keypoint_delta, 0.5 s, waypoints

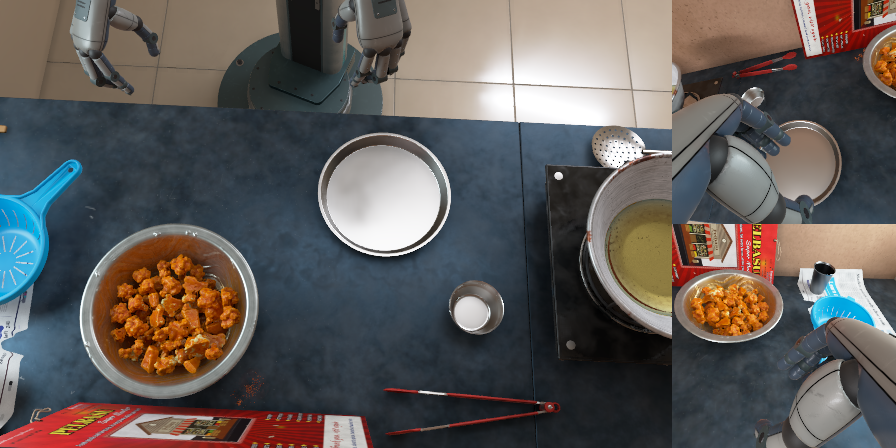R -279 850 542, 42 90 -11, -55 16 -82, 53, tips 15 14 122, 21 82 123, 4 82 123, -12 82 119, -28 86 105. L 32 787 522, -28 95 9, -41 -20 89, 53, tips 15 -14 122, 21 -82 123, 4 -81 123, -12 -82 120, -28 -87 105. Camera 1101, 2 94 33, 100 -2 0

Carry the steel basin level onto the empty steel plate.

R481558468555428392539463462t500502500i500499500m500498500r500499500l500496502 L476560416433462460449484515t500498500i500504500m500503500r500501500l501505502
